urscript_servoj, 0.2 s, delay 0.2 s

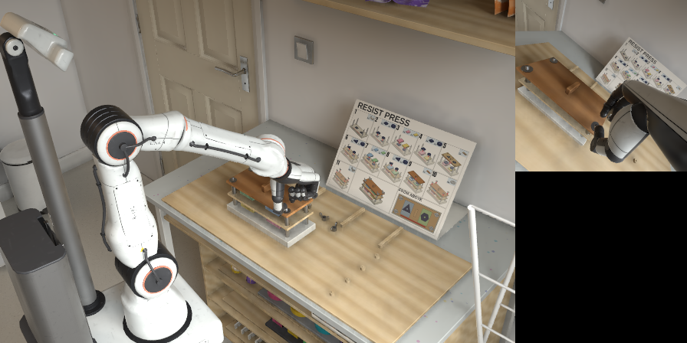R joints 1 -9 132 25 29 -51, 526 68 137, -2 5 -100, 95 31 0, 10, tips 24 43 155, 25 88 157, 9 62 101, -14 58 90, -30 56 81. Torso joints 495. Base. Camera -289 -1033 1185, 45 69 -56, 82 -58 -5
servoj([0.0167, -0.1496, 2.3049, 0.4435, 0.5116, -0.8970])
rq_move(235)
set_thumb([0.024, 0.043, 0.155])
set_index([0.025, 0.088, 0.157])
set_middle([0.009, 0.062, 0.101])
set_ring([-0.014, 0.058, 0.090])
set_little([-0.030, 0.056, 0.081])
set_torso([0.495])
set_base([0.000, 0.000, 0.0000])

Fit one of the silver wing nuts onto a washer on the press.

servoj([-0.0262, -0.0722, 2.1175, 0.1700, 0.5591, -0.6027])
rq_move(238)
set_thumb([0.024, 0.045, 0.154])
set_index([0.025, 0.089, 0.156])
set_middle([0.008, 0.061, 0.105])
set_ring([-0.014, 0.058, 0.093])
set_little([-0.030, 0.056, 0.084])
set_base([0.000, 0.000, 0.0001])
